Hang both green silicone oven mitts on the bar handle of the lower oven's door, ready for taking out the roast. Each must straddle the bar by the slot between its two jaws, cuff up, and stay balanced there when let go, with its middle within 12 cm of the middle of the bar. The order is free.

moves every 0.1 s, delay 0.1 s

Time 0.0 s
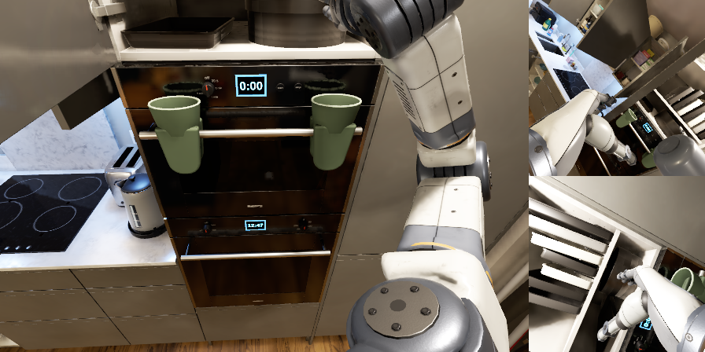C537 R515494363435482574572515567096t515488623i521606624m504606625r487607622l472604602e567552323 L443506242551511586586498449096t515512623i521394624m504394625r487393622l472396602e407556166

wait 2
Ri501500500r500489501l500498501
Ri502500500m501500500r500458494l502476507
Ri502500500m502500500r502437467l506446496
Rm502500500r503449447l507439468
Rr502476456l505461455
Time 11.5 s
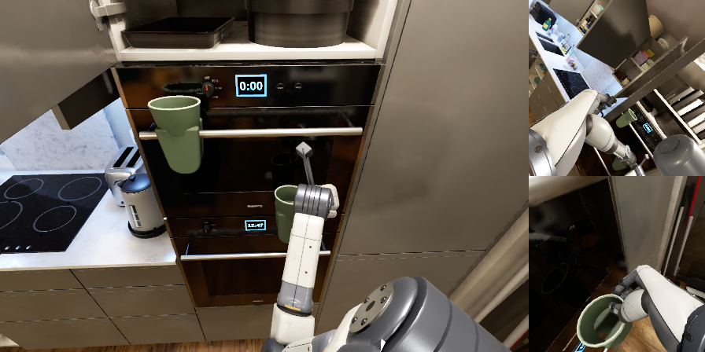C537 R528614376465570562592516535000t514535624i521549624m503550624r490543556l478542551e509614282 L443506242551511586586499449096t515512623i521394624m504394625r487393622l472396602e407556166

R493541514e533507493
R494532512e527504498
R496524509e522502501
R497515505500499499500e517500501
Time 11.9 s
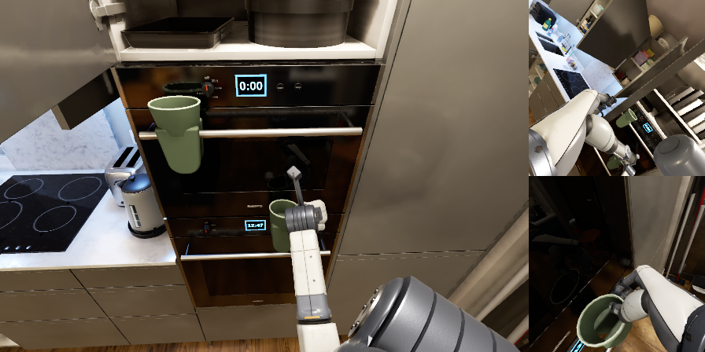C537 R525631382464570561592515537000t514535624i521549624m503550624r490543556l478542551e523618278 L443506242550511586586499449096t515512623i521394624m504394625r487393622l472396602e406556166

R498507503e510500501
Ri500492497
R500500500
hold
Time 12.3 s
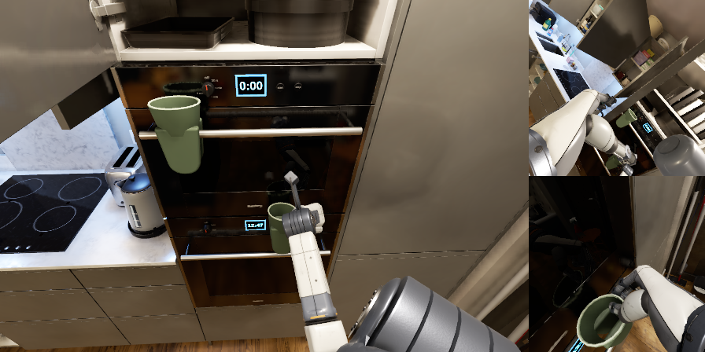C537 R525634383464570561592515537000t514534624i523548624m503550625r490543556l478542551e528618279 L443506242551511586586499449096t515512623i521394624m504394625r487393622l472396602e407556165

Rt501519493i498492496
R500505501e504500499
R500511502e508500499
R500516502e512500499
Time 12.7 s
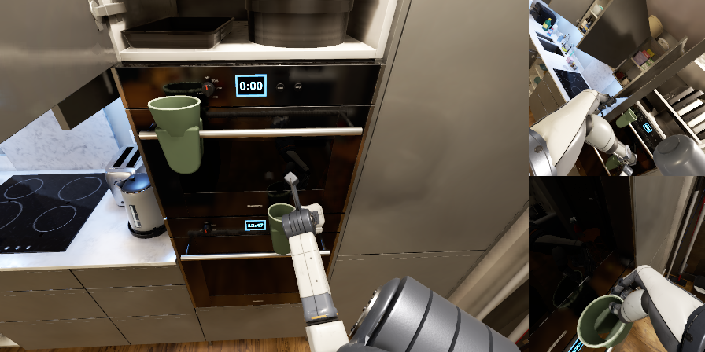C537 R525636383464570561592515537000t514534624i523548624m503550624r490543556l478542551e528618279 L443506242550511586586499449096t515512623i521394624m504394625r487393622l472396602e407556165

R500517500e514499499
R500517500e516499499
R500518500e516498500
R500520500e514498501
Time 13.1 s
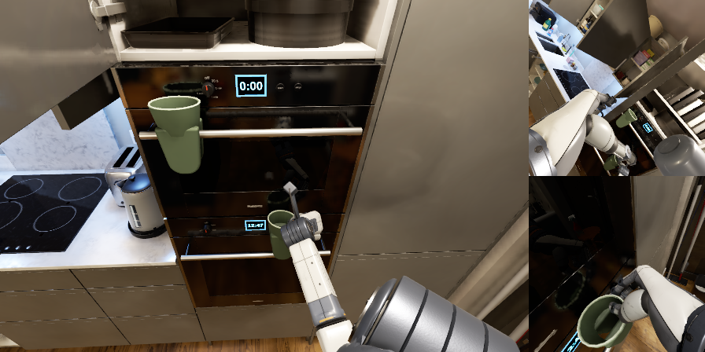C537 R525644384464570561592515537000t513534624i523548624m503550624r490543556l478542551e536617279 L443506242550511586586499449096t515512623i521394624m504394625r487393622l472396602e406556166

R500524500i497491496e514498502
R500527500e511498503
R500530501e503499502
R500531501e496500502
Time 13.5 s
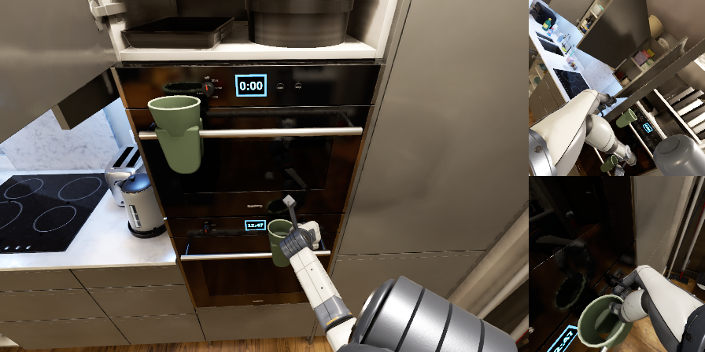C537 R525654384464570561592515537000t513534624i522548624m503550624r490543556l478542551e540616280 L443506242551511586586499449096t515512623i521394624m504394625r487393622l472396602e406556165

R499530501i499492496e494501502
R499522500e495500502
R499515500
R500508500
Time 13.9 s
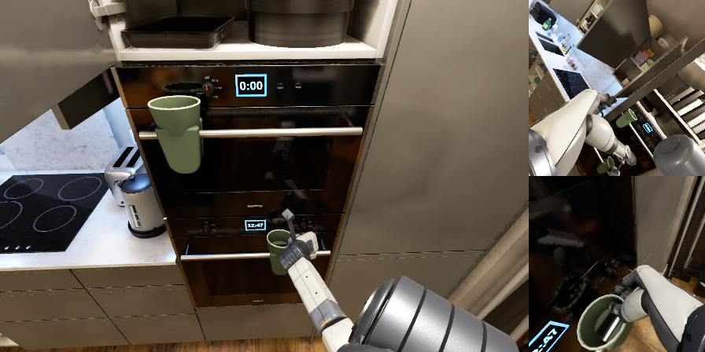C537 R525665385464570561592515537000t513534624i523548624m503550625r490543556l478542551e538617281 L443506242551511586586499449096t515512623i521394624m504394625r487393622l472396602e407556165

hold
hold
Ri497491495
R500500500t501514495i498493496m502492495
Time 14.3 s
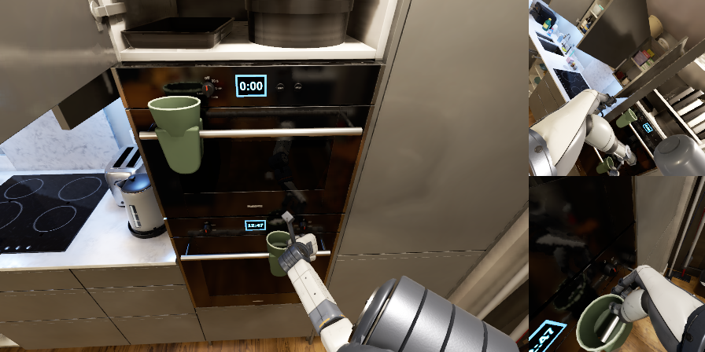C537 R525667385464570561592515537000t513534624i522548624m503550625r490543556l478542551e537617281 L443506242550511586586499449096t515512623i521394624m504394625r487393622l472396602e406556166

Rt500505499i500498499m501497499
Rt500499500i501501500m499501500
Rt500497500i501503500m498503500
Rt500495499i500505500m499504499
